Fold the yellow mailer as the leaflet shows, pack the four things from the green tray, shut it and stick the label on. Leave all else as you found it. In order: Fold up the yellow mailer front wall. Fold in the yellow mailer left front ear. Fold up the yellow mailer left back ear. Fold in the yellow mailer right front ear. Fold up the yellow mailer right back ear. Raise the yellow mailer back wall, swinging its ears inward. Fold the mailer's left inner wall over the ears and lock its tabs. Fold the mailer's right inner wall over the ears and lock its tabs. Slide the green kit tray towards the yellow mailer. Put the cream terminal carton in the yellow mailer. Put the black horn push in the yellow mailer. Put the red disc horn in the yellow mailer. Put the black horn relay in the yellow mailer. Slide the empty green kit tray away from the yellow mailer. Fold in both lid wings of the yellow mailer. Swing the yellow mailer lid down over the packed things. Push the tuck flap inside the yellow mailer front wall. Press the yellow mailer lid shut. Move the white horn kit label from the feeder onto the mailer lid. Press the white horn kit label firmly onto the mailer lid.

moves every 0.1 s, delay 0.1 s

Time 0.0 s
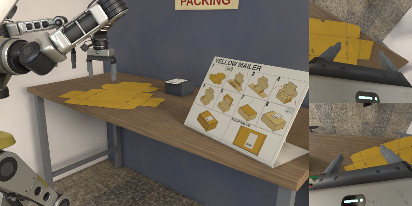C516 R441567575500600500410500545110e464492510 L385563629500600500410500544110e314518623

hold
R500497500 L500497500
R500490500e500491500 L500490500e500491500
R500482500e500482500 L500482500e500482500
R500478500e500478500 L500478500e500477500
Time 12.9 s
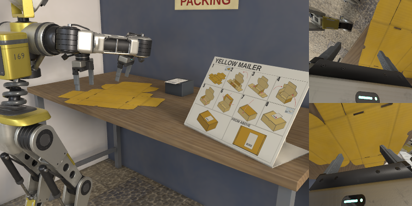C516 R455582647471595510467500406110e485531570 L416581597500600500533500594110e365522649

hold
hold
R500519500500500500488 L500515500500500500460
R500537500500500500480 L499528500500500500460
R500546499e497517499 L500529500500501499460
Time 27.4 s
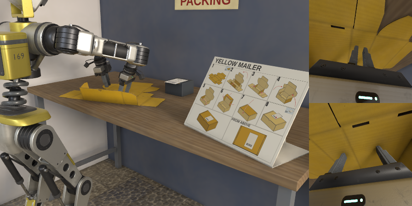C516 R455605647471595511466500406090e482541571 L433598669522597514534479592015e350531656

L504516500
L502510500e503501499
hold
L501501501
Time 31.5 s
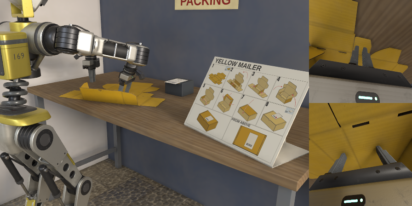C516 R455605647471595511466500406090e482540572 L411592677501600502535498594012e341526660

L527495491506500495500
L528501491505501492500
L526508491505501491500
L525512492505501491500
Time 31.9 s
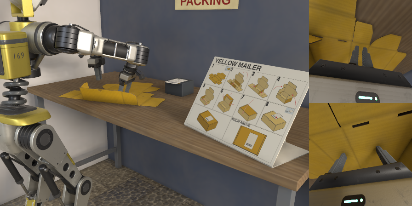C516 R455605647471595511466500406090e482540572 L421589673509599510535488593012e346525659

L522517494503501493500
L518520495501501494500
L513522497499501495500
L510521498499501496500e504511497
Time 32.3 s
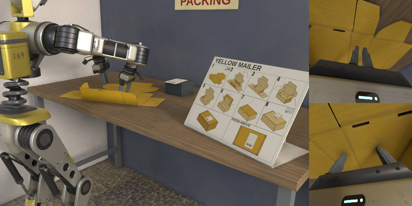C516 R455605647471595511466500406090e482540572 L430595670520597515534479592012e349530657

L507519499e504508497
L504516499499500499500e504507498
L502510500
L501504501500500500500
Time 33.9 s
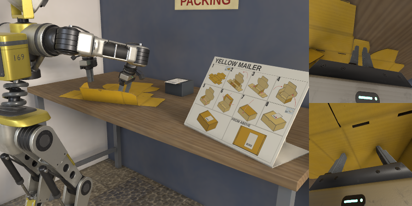C516 R455605647471595511466500406090e482541571 L405593679505600503535496594012e333527662

L491515504
L497508502
L500504502500500501500
L501502501
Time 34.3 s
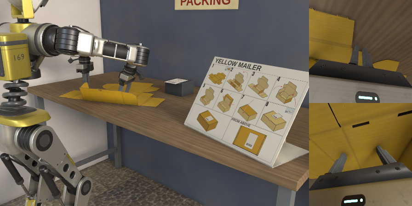C516 R455605647471595511466500406090e482541571 L399599681501600500535500594012e331529662

hold
hold
L503512500
L505522499
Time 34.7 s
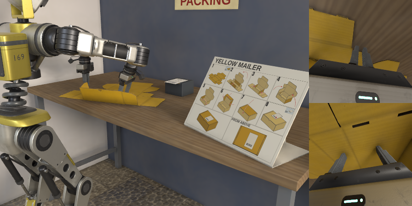C516 R455605647471595511466500406090e482541571 L399599681500600500535500594012e332530662

L504522499
L503514500
L504507500
L507505499
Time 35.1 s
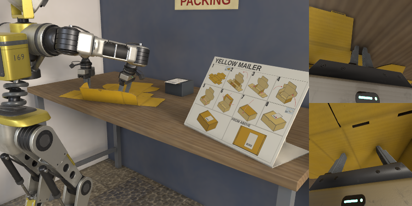C516 R455605647471595511466500406090e482541571 L401606681500600500535500594012e334533661

L509505498
L511505497
L511505496
L510504496
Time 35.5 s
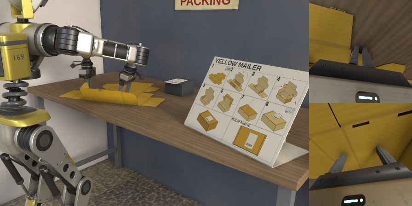C516 R455605647471595511466500406090e482541572 L402606681499600500535500594012e336534660

L509500496
L509494496499500498500e502494500
L511486495
L513481495
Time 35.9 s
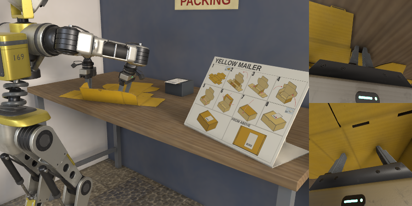C516 R455605647471595511466500406090e482541571 L403605680498600501534500594012e337533660

L516479493
L519478492
L524479491500501497500
L527483489501501497500
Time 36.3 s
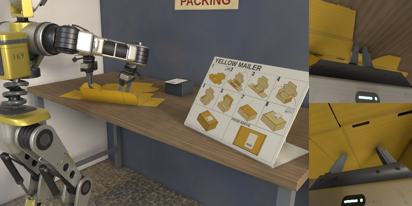C516 R455605647471595511466500406090e482540571 L406596679498600501534500594012e339528660

L528487489503500497500
L527490491506500496500
L528494491506500494500e510494496
Re499507499 L528500491506501492500e509497497
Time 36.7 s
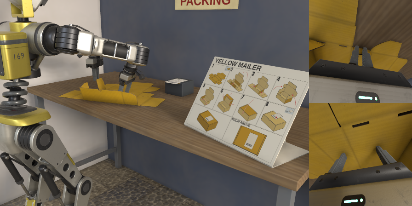C516 R455605647471595511466500406090e482540571 L417589675503600506535493593012e345526659

L527507491505501491500
L525513492505501491500
L522516494503501492500
L518520494500501494500
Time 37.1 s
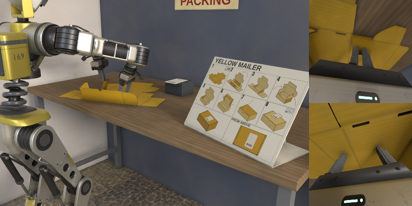C516 R455605647471595511466500406090e482541571 L428591671515598514534481592012e349526658

L514521496499501495500
L510522498499501496500
L506520499
L504517500
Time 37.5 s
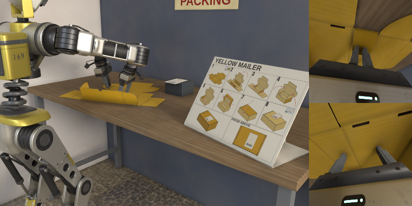C516 R455605647471595511466500406090e482541571 L434599668523596514534479592012e351532656

L502511500
hold
hold
L500485495496500501507
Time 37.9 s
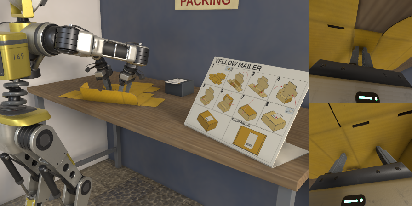C516 R455605647471595511466500406090e482541572 L435603668524596514534479592012e352535655

L499467487493500501534e496480505
L496466473493500501500
L493480461493500502527
L492498454493500502500
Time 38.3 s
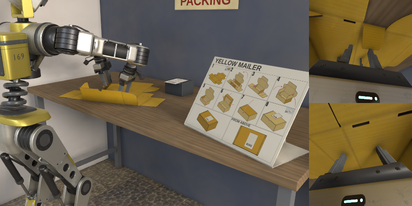C516 R455605647471595511466500406090e482541571 L434593662523597507534486593046e350529657

L492513456493500501505
L494531467492500501500
L497540480493500502500
L499534491495501501500e502515496
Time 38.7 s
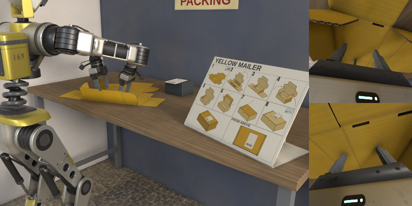C516 R455605647471595511466500406090e482541571 L430599643520598495534497594078e348533657

R497513498 L500520498498501500500e501507498
R497504498 L500513502
R497492497 L500516502
R500472494499500498500 L500517502
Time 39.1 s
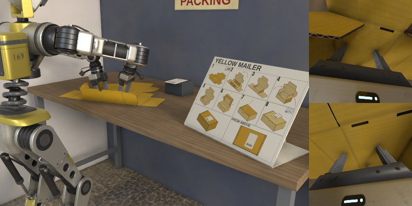C516 R455604647471595510467500406090e482541572 L430605641520598492535500594078e349537656

R504455490499500495495
R506453481498500494500
R507460472497500494493
R509476461497500495500e516482468
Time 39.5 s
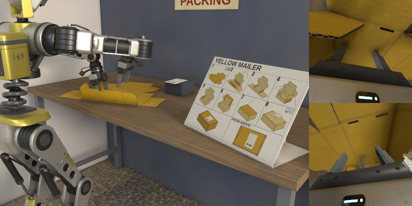C516 R456586640478597508467501406078e486533567 L430605641520598493535500594078e349537656

R511491452498500495492
R512499447497500495500
R511501447497500494493
R511502447497501494500
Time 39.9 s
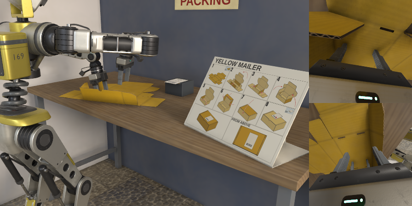C516 R460582619487599506466501406063e492528551 L430605641520598493535500594078e349537656

R511503446497501495497
R511504446497500495500
R511505449497500495500
R509508459497500495500
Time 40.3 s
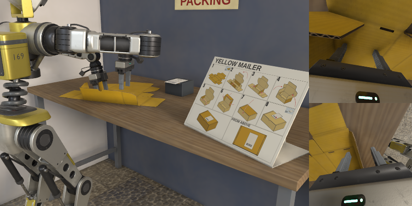C516 R463582595496600503466501406060e494526530 L430605641520598493535500594078e349537656

R507511470497500497500
R505509483498500498500
R503506493
R502503499
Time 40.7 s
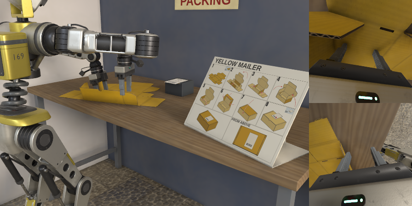C516 R466585584500600501465501406060e492525517 L430605641520598493535500594078e349537656

hold
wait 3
R502502502
hold
R502502502
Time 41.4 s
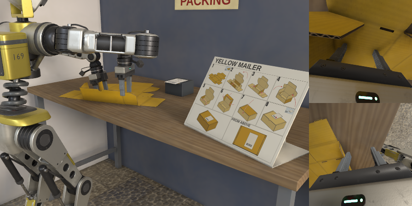C516 R466586583500600500465500406060e492525517 L430605641520598493535500594078e349537656

hold
hold
R501516501
R501531501
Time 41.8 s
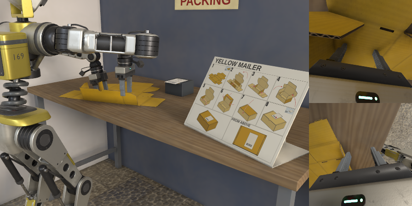C516 R466586584500600500465500406060e492525517 L430605641520598493535500594078e349537656

R502537501
R503533504500501500506
R508521515e503504515
R512508527500500500512
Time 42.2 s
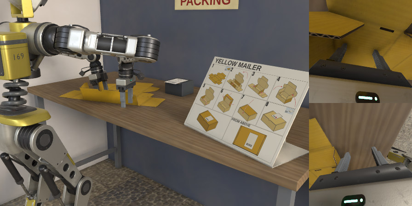C516 R467601584500600500465500406066e492528519 L430605641520598493535500594078e349537656

R513501531
R510500527500500500512
R505501525500500501500
R500501525501500502508
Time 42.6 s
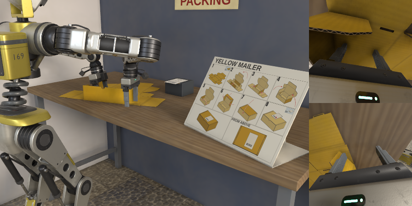C516 R471601596500600500465500406088e493530529 L430605641520598493535500594078e349537656

R494501524501500503500
R488501522501500504500
R483501519502500505500
R479501516502500505488
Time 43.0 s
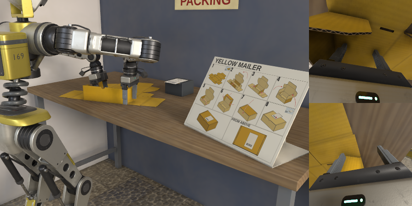C516 R467601605496600502465500406096e493532537 L430605641520598493535500594078e349537656

R477502514502500505500
R477502513501500504477
R478501511501500504500
R481501509501500503473
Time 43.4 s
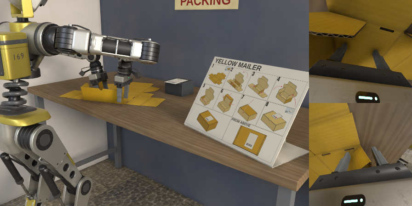C516 R457601611490599504465500406065e493534543 L430605641520598493535500594078e349537656

R485502508
R488502507500499501475e498499512
R491502505
R494501504
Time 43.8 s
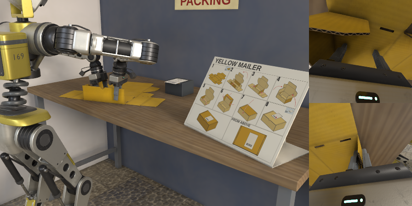C516 R451601614487599505465501406013e492535548 L430605641520598493535500594078e349537656

R496501502
R499500501499500500517
R501492500
R501481501
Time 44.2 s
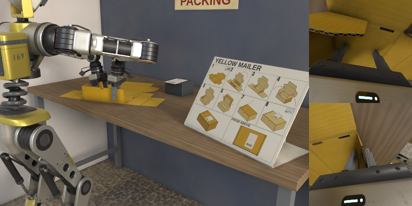C516 R449600614488599505465500406030e492535550 L430605641520598493535500594078e349537656

R501465502
R504456503
R516462510499500499500
R529476519499500498497
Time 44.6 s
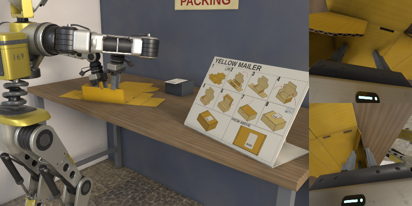C516 R450585614488599505465500406030e492530549 L430605641520598493535500594078e349537656

R539490523499500498500
R545500521499500498496
R548504520499500498500
R548505521499500497496e497497512
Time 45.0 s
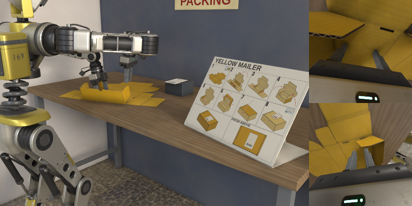C516 R467580623491600504465500406023e492527551 L430605641520598493535500594078e349537656

R545507524499500497500e495498519
R543511527499500497496e493500523
R540516530499500497500
R538518532499500497500
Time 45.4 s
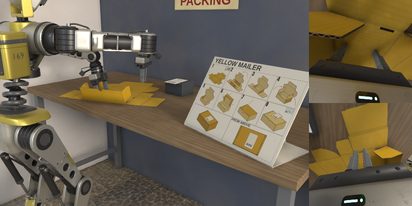C516 R486583633494600502465500406015e490527559 L430605641520598493535500594078e349536656

R533525530499500496500
R528531526499500496500
R517533516
R507530507500500498497
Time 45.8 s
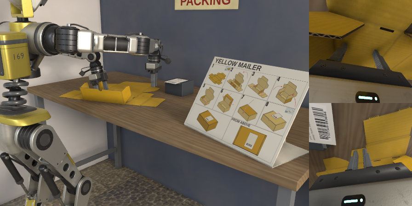C516 R499593644498600500465500406015e483530573 L430605641520598493535500594078e349536656

R503522502500500498497
R501512502
R501505502
hold
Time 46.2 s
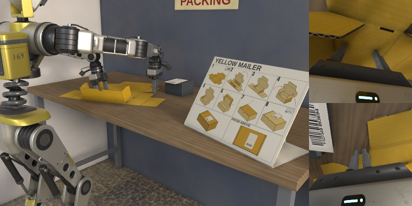C516 R499600644500600500465500406012e481534576 L430605641520598493535500594078e349536656

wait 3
R501503501
hold
R501503501
hold
hold
R501510500
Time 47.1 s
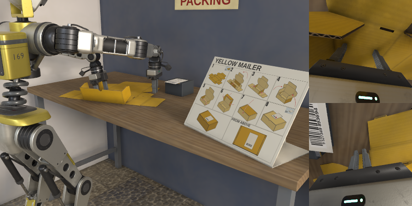C516 R499601644500600500465500406012e481534576 L430605641520598493535500594078e349536656

R500518499500501500500
R500519500
R500513502
R497508503
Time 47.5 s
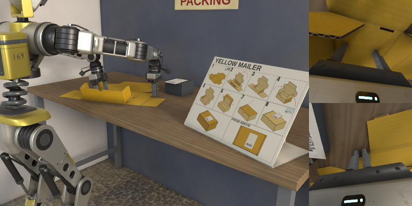C516 R499606644501600500464501407012e480537576 L430605641520598493535500594078e349536656

R494506503
R492506504
R490506505
R488506506
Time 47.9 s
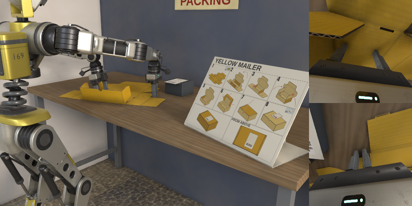C516 R499606644502600500464501407012e480537576 L430605641520598493535500594078e350536656

R488505506
R490501505e501495502
R490495505e502493501
R489488506
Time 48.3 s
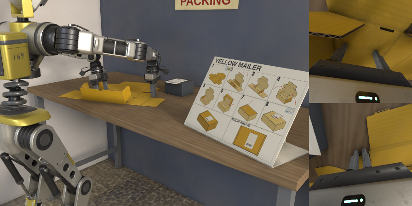C516 R497606645503600500464501407012e480536576 L430605641519598493535500594078e349537656

R487483506
R483480507
R481480509
R487480507
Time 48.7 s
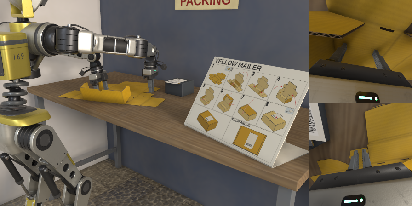C516 R493599646501600500465501406012e481533576 L430605641520598493535500594078e349537656

R483482508501500500500
R479485509504500499500
R477490510507500499500
R476496511509500501500
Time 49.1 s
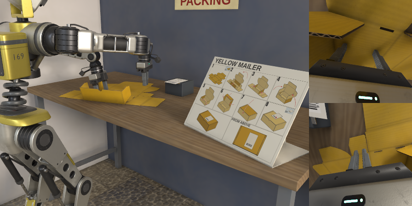C516 R485590649502600503465504407012e481530576 L430605641520598493535500594078e349537656

R475502511509500503500
R477508510509499504500
R478513510509499504500
R481518509507499504500e501507495
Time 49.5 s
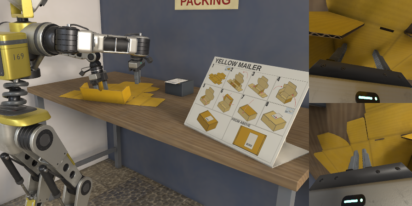C516 R474590653500599517465516408012e483532573 L430605641520598493535500594078e349537656

R484521508505499504500e499507499
R488522506503499505500e497511502
R492522505501499504500
R495520504500499503500
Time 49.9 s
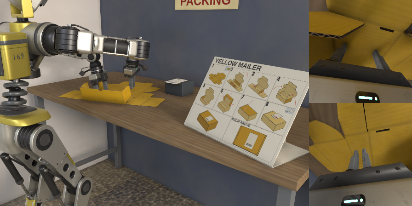C516 R467596656495597525465521409012e483535572 L430605641520598493535500594078e349537656

R497517502
R500511501
R501501501499500499500
R503480500495500498500
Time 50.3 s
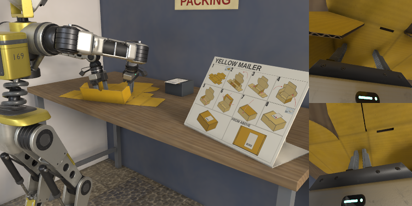C516 R465604657491596525465521409012e481539573 L430605641520598493535500594078e349536656

R505460498490501497540
R512453496487501496540
R520459494487501495540
R526477494489501496540
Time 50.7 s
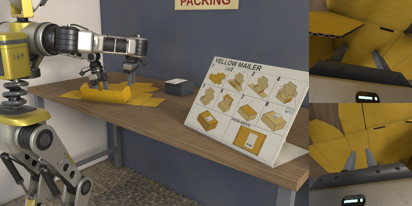C516 R467590655496599514465511407045e480531577 L430605641520598493535500594078e349536656

R528495494491501498540
R520505496494500499525
R510506499
R504505501
